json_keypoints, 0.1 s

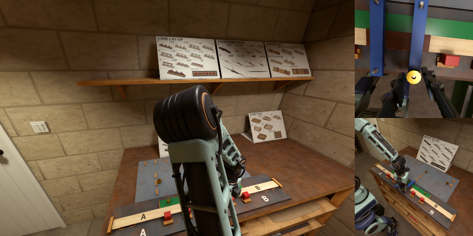R 305 -176 85, 0 0 -100, 36 -93 0, 36. Base. Camera 10 114 691, 90 -21 -39, -23 -97 0
{"arm": {"points": [304.9, -175.8, 205.4, 294.9, -149.6, 85.5, 314.7, -201.9, 85.4]}, "base": [0.0, 0.0, 0.000]}

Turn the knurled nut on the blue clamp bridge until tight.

{"arm": {"points": [304.3, -175.5, 205.5, 283.9, -156.4, 85.5, 324.6, -194.6, 85.5]}, "base": [-0.1, 0.1, 0.000]}
